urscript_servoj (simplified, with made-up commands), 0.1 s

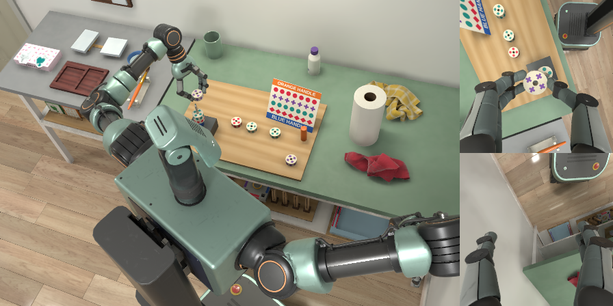R joints -46 136 124 91 -29 -37, 374 -356 154, 0 0 -100, 0 100 0, 126, tips 0 -75 146, 12 74 147, -12 74 147. L joints 11 63 89 82 -100 2, 440 477 212, -1 -33 -94, -100 2 0, 30, tips 0 24 145, 12 -23 146, -12 -24 146. Torso joints 720. Base. Camera -185 -492 1516, 33 45 -83, 68 -72 -12
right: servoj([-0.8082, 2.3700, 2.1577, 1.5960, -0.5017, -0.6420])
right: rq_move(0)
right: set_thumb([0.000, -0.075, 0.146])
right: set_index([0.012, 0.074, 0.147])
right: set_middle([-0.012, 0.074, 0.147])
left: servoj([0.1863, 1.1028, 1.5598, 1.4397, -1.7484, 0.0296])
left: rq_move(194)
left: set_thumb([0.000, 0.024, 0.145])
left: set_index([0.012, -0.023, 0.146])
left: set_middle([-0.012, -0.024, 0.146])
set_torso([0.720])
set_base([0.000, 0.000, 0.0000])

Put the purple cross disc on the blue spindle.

right: servoj([-0.8095, 2.3733, 2.1560, 1.6002, -0.4995, -0.6442])
left: servoj([0.1174, 1.1682, 1.6231, 1.5126, -1.7385, -0.0608])
left: rq_move(223)
left: set_thumb([0.000, 0.008, 0.140])
left: set_index([0.012, -0.010, 0.142])
left: set_middle([-0.012, -0.012, 0.143])
set_base([0.000, 0.000, -0.0005])
